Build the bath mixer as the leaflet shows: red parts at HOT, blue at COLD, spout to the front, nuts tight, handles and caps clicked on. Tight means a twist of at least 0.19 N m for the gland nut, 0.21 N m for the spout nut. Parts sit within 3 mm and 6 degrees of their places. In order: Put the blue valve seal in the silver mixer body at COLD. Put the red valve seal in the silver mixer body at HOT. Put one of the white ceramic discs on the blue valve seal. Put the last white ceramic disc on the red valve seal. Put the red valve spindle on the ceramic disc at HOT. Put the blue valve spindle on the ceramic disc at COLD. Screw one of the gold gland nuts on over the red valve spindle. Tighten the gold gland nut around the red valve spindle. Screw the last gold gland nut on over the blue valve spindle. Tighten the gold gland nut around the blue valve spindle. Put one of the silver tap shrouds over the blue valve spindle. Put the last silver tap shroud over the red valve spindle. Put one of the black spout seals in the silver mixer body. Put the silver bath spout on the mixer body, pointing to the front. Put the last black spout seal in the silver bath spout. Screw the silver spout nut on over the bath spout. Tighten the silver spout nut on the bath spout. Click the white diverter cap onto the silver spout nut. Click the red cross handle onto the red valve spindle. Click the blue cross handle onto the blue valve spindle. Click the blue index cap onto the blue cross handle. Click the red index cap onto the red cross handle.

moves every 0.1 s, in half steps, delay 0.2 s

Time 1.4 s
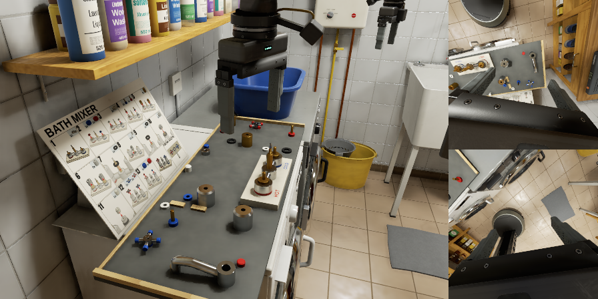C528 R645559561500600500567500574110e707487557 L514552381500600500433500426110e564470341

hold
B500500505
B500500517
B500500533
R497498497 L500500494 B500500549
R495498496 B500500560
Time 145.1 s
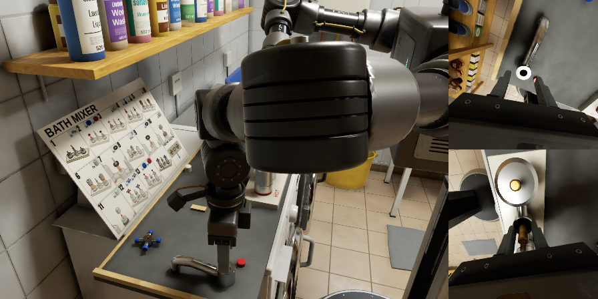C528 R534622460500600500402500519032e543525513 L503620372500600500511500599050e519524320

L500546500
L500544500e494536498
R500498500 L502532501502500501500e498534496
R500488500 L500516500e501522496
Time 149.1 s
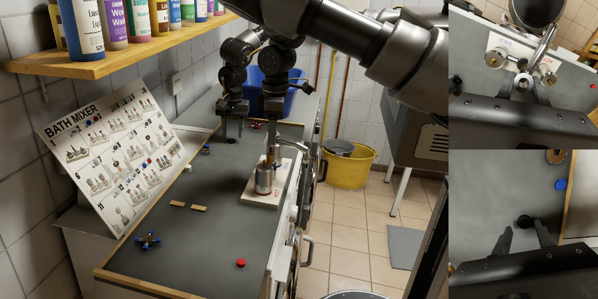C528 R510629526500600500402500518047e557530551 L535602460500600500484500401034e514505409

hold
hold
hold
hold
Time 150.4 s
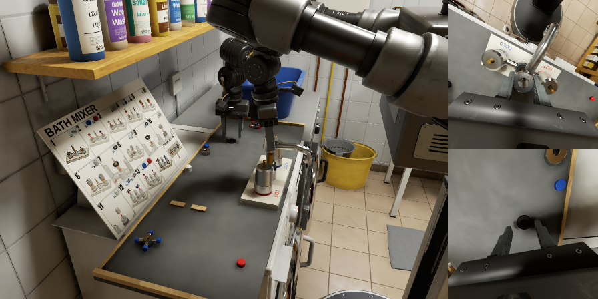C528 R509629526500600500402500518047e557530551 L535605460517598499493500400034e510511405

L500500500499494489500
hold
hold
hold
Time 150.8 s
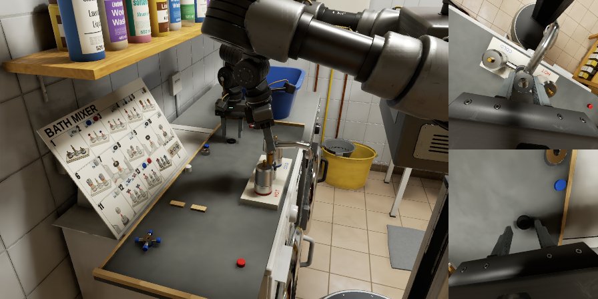C528 R509629526500600500402500518047e557530551 L535605459527596499498500400034e508514402

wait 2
L503502500500500497500
L504506498500500494500
L504508498
L503510500
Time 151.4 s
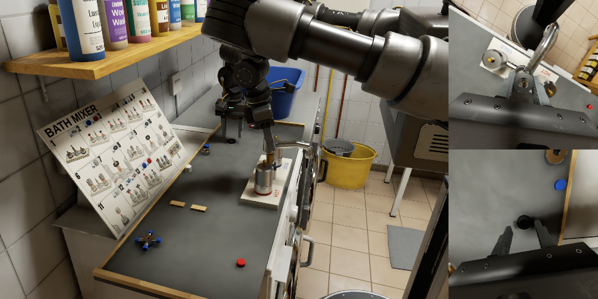C528 R509629526500600500402500518047e557530551 L535605460528596499498500400034e508515402

L502510501
L500510500
L500510500
L501510498
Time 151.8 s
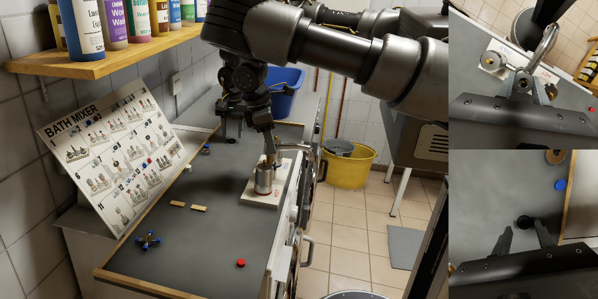C528 R509629526500600500402500518047e557530551 L535608459530595499498500400034e508517402

L501510498
L500510500
L500510500
L500510500
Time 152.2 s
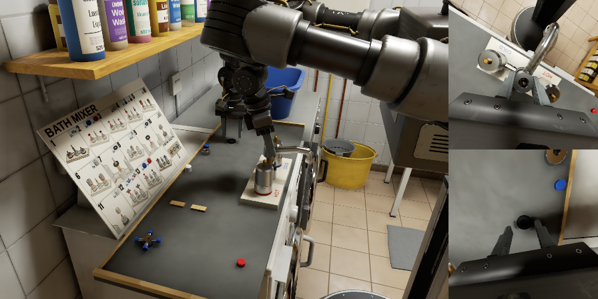C528 R509629526500600500402500518047e557530551 L535610459530596499498500400034e507518402

L501510498
L501510498
L500510500
L500510500
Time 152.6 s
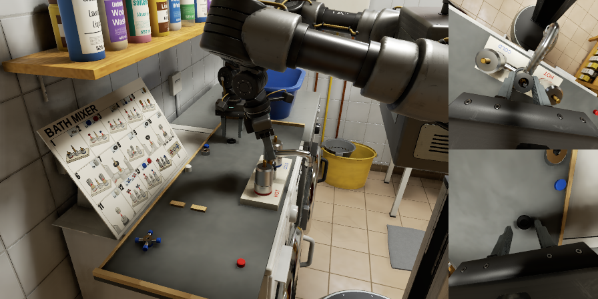C528 R509629526500600500402500518047e557530551 L535612460530596499498500400034e507520403

L500510500
L500510500
L500510500
L500510500
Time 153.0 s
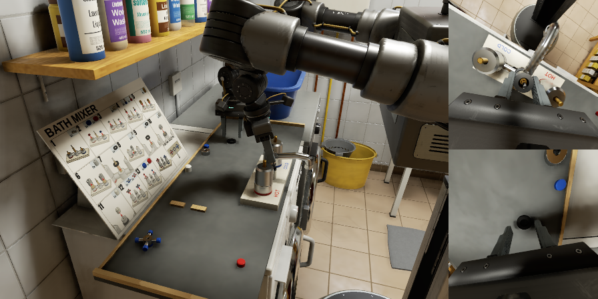C528 R509629526500600500402500518047e557530551 L535615459530596499498500400034e507522403

L500510500
L500510500
L500510500
L500508500
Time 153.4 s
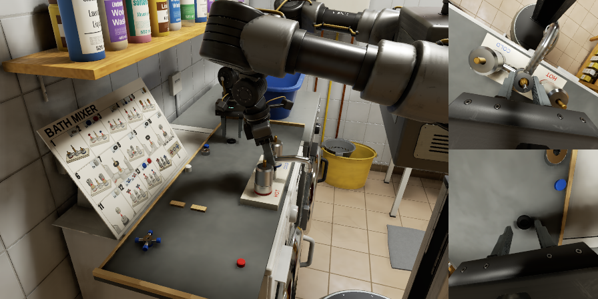C528 R509629526500600500402500518047e557530551 L535617459530596499498500400034e507524404

hold
hold
hold
L499500502
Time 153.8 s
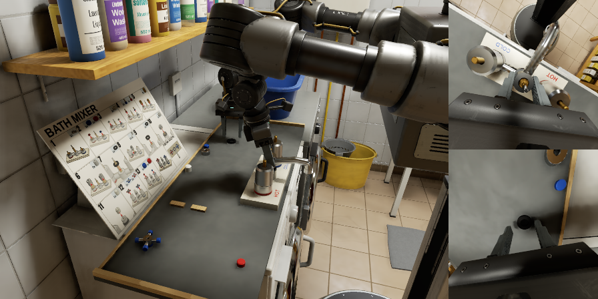C528 R509629526500600500402500518047e557530551 L535618459530595499498500400034e507524404

L499500502500500500500
hold
hold
L500498500500500500500
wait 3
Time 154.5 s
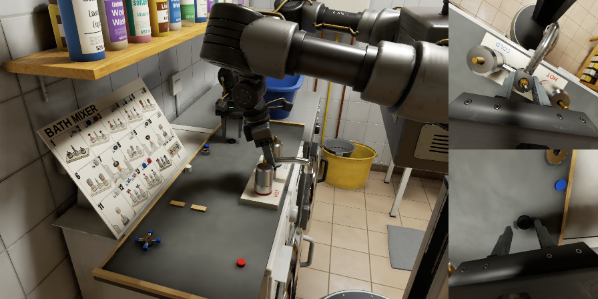C528 R509629526500600500402500518047e557530551 L535618459530595499498500400034e507524404

L500500500500500500514
L500500500500500500513
hold
hold
R498502499
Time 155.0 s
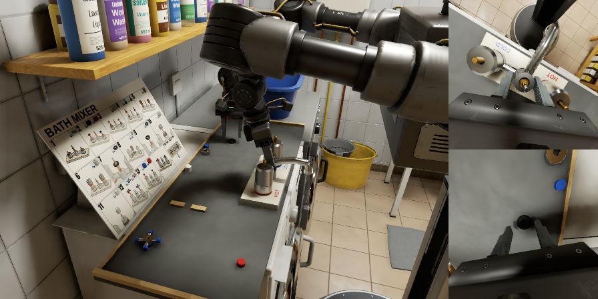C528 R509629526500600500402500518047e557529551 L535618460530595499498500400048e507524404

R497510497
R497518497
R497524500
R497522500 L500498500
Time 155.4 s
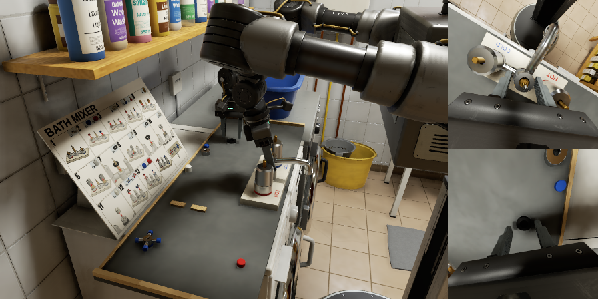C528 R509631526500600500402500518047e557530550 L535618460530595499498500400047e507524404

R500516500 L500488500
R501506498500500500475 L501472498502500501500
L501444498500500506500
L497424497501496508503
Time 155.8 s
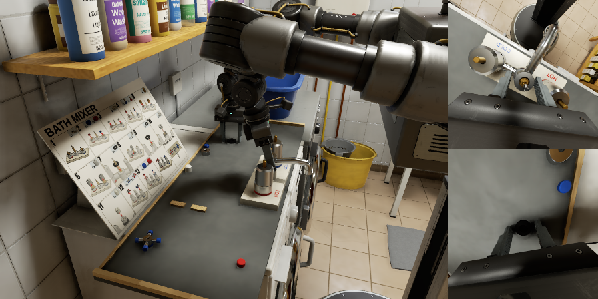C528 R509635526500600500402500518047e556533550 L535616460530595499498500400047e507524404

R502498501 L489422491499482510500
L477438480499462510500
L462468467498436509500
R498496499 L452494455498414509500
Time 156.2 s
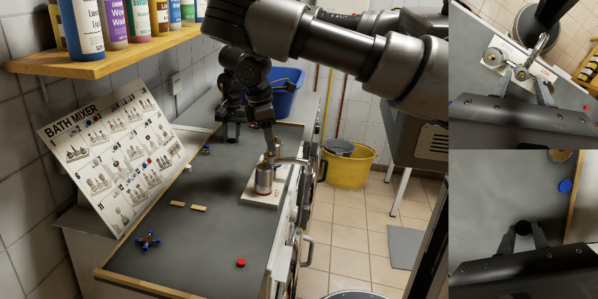C528 R509634526500600500402500518033e556533550 L534603458524597502506500400050e508514400

R498484496 L444510448496400507500
R502466491 L442514444495394506500
R511444475 L441514443492392506500e491510434
R520432453 L442514441492394506500e496506444
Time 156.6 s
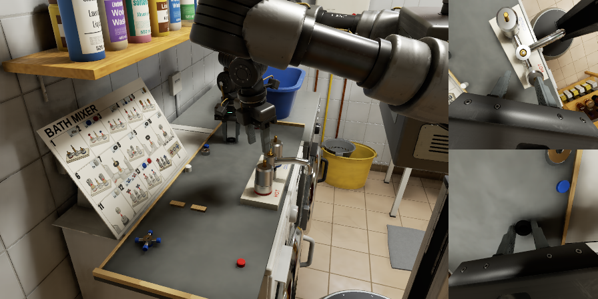C528 R508632526500600500402500519033e556533550 L524601449514598511562500422050e505514386

R528432426 L442512441490392505500e497508449
R534448410 L444514440490392502500e497510458
R537470397 L442514439490392499500e499508465
R540484394 L442516439490392499500e504492469
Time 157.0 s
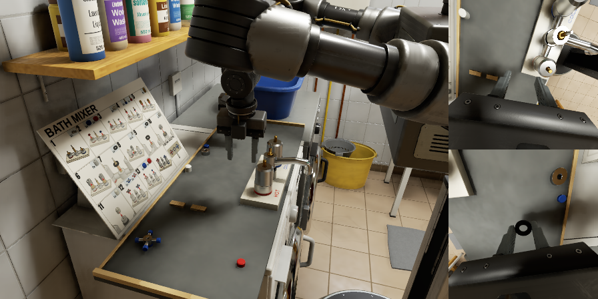C528 R513620515500600500402500519033e557524549 L512604438502599512599500485050e504516373

R540480394 L445514438491394498500e505490473
R537462400 L446512440490394496500e502500473
R534440410 L448512441492396493500e501508472
R533430417 L452514445494402495500e503500476
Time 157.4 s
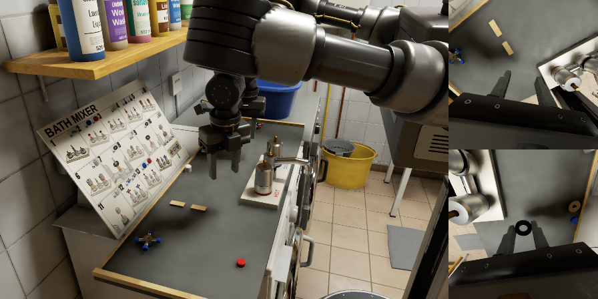C528 R521615494500600500402500519033e553521541 L501607425497600505583499556050e504516366

R530440420 L465512458497428497500e503498481
R531456419 L479510476498454499500e502500489
R530456423e495458439 L489510488500478500500
R525454432e505440440 L495508496
